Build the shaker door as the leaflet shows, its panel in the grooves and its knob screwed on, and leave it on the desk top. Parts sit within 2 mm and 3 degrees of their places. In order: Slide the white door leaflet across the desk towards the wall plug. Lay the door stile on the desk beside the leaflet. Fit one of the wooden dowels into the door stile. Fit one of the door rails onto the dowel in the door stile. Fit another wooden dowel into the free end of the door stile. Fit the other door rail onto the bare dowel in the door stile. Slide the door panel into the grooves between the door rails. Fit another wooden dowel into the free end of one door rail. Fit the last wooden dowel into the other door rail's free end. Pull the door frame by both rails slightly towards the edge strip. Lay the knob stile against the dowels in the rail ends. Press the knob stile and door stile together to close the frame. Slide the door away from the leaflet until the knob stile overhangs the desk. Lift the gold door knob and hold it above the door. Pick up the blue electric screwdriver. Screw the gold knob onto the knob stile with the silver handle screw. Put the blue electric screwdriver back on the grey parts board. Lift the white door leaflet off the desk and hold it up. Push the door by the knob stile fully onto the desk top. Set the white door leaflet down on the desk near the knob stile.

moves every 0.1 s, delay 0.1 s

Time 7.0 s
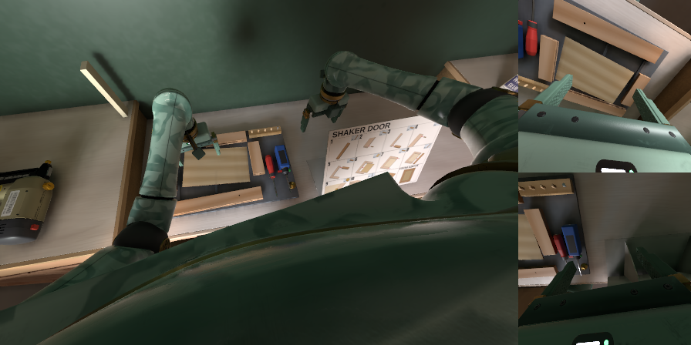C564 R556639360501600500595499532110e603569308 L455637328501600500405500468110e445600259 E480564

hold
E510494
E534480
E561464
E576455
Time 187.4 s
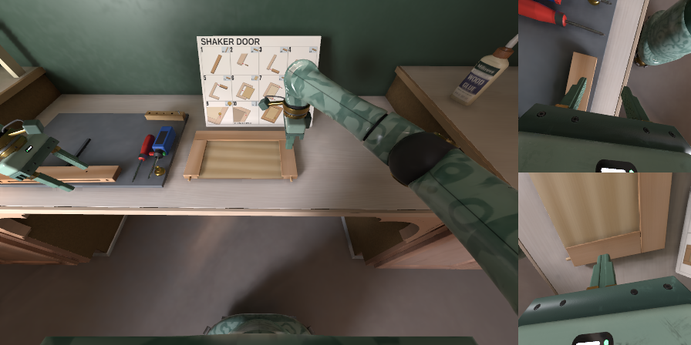C553 R528614359500600500503500600000e570562300 L378611330542591500501500400064e369541262 E500553

B503504500
B508512499
B513520498
B517524498
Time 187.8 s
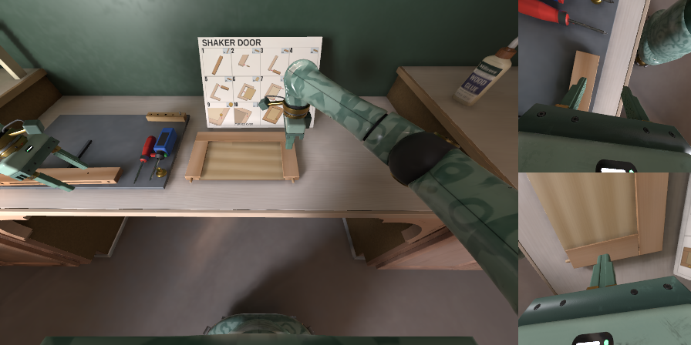C553 R528614359500600500503500600000e569563300 L378611330542591501501500400064e368541262 E500553

B518525498
B516522498
B511516498
B505508499
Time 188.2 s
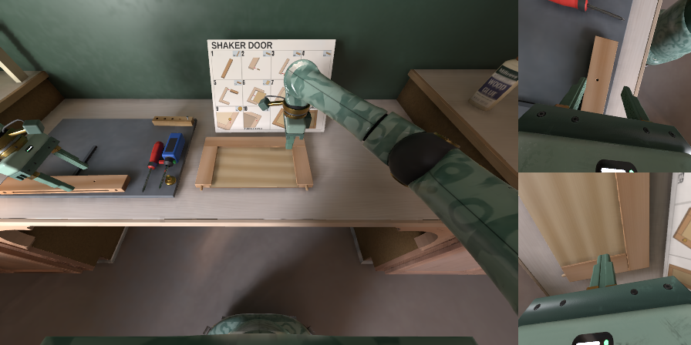C553 R528614359501600500503500600000e571562299 L379611330542591500501500400064e370540261 E500553

hold
hold
hold
hold
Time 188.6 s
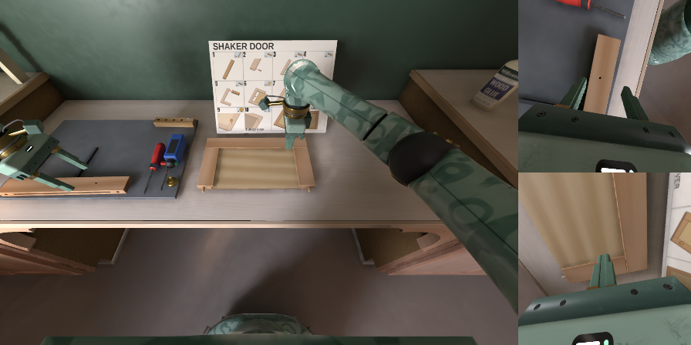C553 R528614359500600500503500600000e569562300 L379611330542591500501500400064e368541262 E500553

hold
hold
L498513502
L495527505
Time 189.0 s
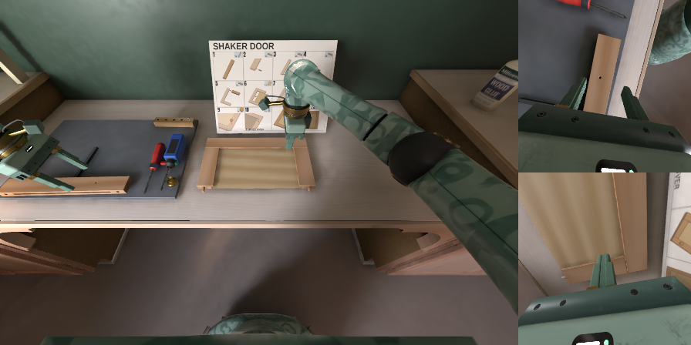C553 R528614359500600500503500600000e570562300 L378611330542591501501500400064e369541262 E500553

L496532504
L498526502
L500514500
hold
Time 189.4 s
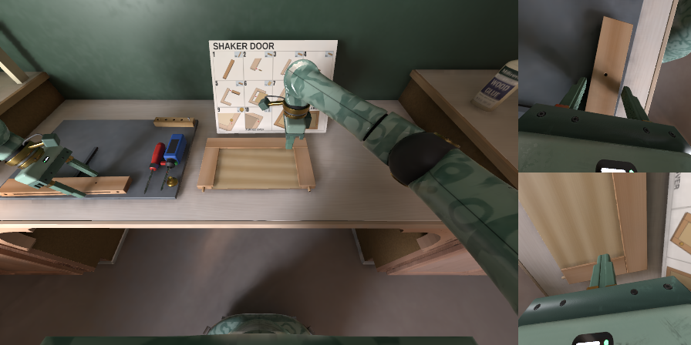C553 R528614359500600500503500600000e570562300 L377623332542591500500500400064e372545267 E500553

L500500500
hold
hold
L501499499500500500460
L501499499500500500460
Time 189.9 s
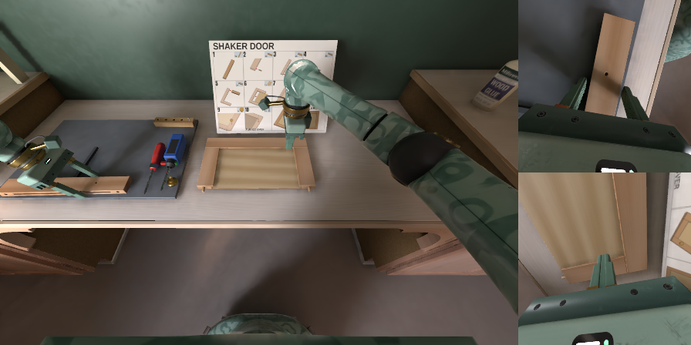C553 R528614359500600500503500600000e570562300 L377624332542591500501500400064e372546267 E500553

L500499499500500500460
L500499500500500500490
L500499500500500500490
L500499500500500500490
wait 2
R500478499 L500486499
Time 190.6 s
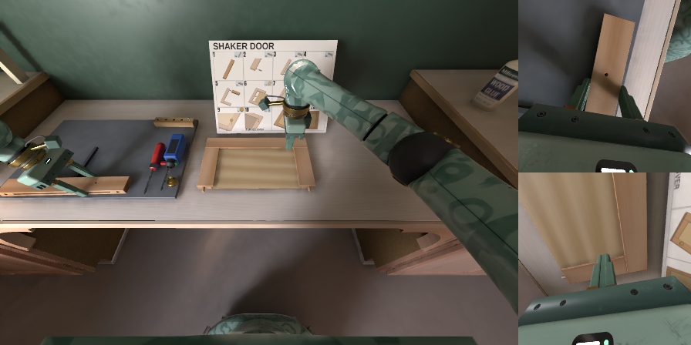C553 R528614359500600500503500600000e570562300 L377624332542591500501500400050e372546267 E500553

R500459499 L500472499
R501465499 L500464499
R501487499 L500464499
R500499500 L500458500
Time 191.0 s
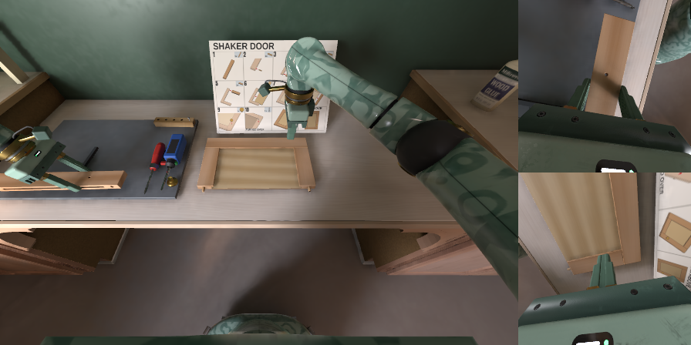C553 R528603359500600500503500600000e571557302 L377615332542591501501500400050e370543265 E500553

L500453500
L500466499
L500486499
hold
